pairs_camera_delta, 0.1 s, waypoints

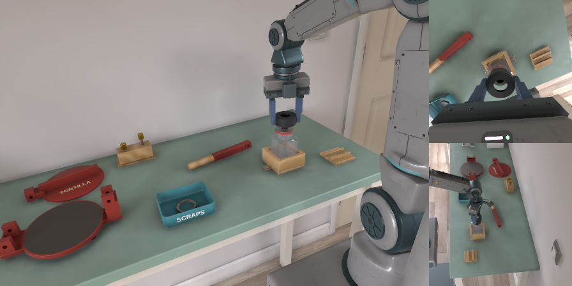R 197 -68 809, 10 86 49, 99 -10 -4, 57. Camera 494, -8 -87 -48

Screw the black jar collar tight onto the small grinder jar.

position x=+0 y=+16 z=+11 grip=-12
